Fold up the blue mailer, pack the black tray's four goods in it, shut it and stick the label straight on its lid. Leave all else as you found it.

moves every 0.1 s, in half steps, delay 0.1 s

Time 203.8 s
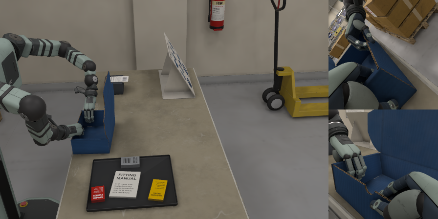C530 R394723598485568572594487532000t518538603i516547604m504544605r490540601e384643515 L402729635500599486496514599020t513473603i517441605m503440605r489440602e358663711

L499494504476500498500t503479492i499516495m500507498r501503500
Rm499490494 L500494503480500499500
L500494503488500498500t503477491i499517495m500508498r500504499
L500494500t503476489i500518494r500505499
R494512498 Lt503476489i500519494m500509497
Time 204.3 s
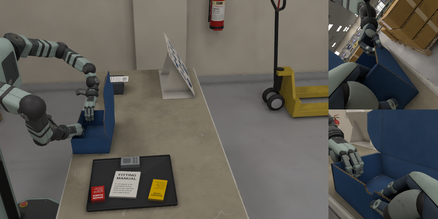C530 R394723598485568571594487532000t518538603i517547605m505545605r490540601e384643515 L402729636501595468496532595017t513471603i517442605m504441605r490440602e353665713

Lt503474488i499519494m500509497
Lt503473487r500504499
Lt503471486i499518494r500504499
Lt504470485i499518493m500508498
Lt504469484i499519493
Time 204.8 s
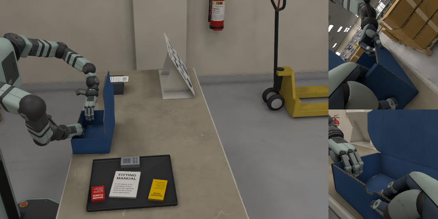C530 R394723598485568571594487532000t518538603i517547604m505545605r490540601e384643515 L402729636502595468496532595012t513471603i518446605m503445604r489444601e353665713

Lt504468482i499519492m500508497r500503499
Rt495531479
Lt505467481i500519492r500503500
Lt505467480
Lt506466479r501503500
